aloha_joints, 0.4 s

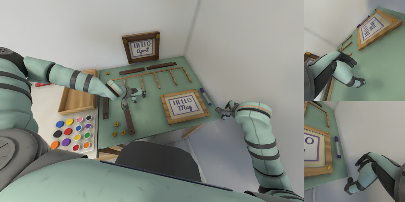R joints 7 33 -7 137 55 -129 95, 388 -298 94, 1 0 -100, 90 -43 1, 25, tips 13 13 90, 13 66 91, 5 37 62. L joints 79 69 -102 127 33 -43 81, 412 150 64, 8 -1 -100, -74 67 -6, 47, tips 13 -10 105, 18 -69 106, 3 -70 105. Torso joints 261. Base. Head 10 53. Camera 117 13 572, 50 11 -86, 18 -98 -2
[1.374, 1.205, -1.786, 2.224, 0.572, -0.745, 1.417, 0.58, 0.013, -0.010, 0.105, 0.018, -0.069, 0.106, 0.003, -0.070, 0.105, 0.128, 0.583, -0.118, 2.385, 0.956, -2.245, 1.650, 0.32, 0.013, 0.013, 0.090, 0.013, 0.066, 0.091, 0.005, 0.037, 0.062, 0.261, 0.000, 0.000, 0.000, 0.180, 0.932]

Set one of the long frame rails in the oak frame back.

[1.583, 1.430, -2.131, 2.143, 0.608, -0.204, 0.904, 0.55, 0.013, -0.011, 0.105, 0.018, -0.068, 0.106, 0.003, -0.068, 0.105, 0.121, 0.580, -0.111, 2.386, 0.960, -2.263, 1.660, 0.32, 0.013, 0.012, 0.091, 0.013, 0.065, 0.091, 0.005, 0.037, 0.062, 0.262, 0.000, 0.000, 0.000, 0.180, 0.932]
